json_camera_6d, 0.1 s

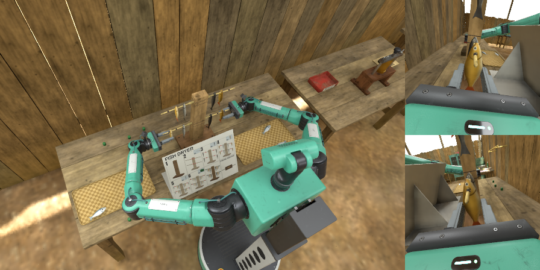R 123 -125 1671, -88 36 -31, -47 -76 45, 36. L -188 2 1563, 88 -35 32, 46 79 -41, 36. Base. Camera 1481, 8 -54 -84
{"right": {"position": [0.123, -0.125, 1.671], "rotation": [0.072, -0.541, -0.838, -0.470, -0.760, 0.450], "gripper": 0.036}, "left": {"position": [-0.188, 0.002, 1.563], "rotation": [0.105, -0.506, -0.856, 0.461, 0.788, -0.409], "gripper": 0.036}, "base": [0.000, 0.000, 0.000]}

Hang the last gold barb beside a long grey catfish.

{"right": {"position": [0.102, -0.117, 1.663], "rotation": [0.078, -0.538, -0.839, -0.469, -0.763, 0.445], "gripper": 0.034}, "left": {"position": [-0.167, -0.007, 1.569], "rotation": [0.105, -0.506, -0.856, 0.461, 0.788, -0.408], "gripper": 0.034}, "base": [0.000, 0.000, 0.000]}
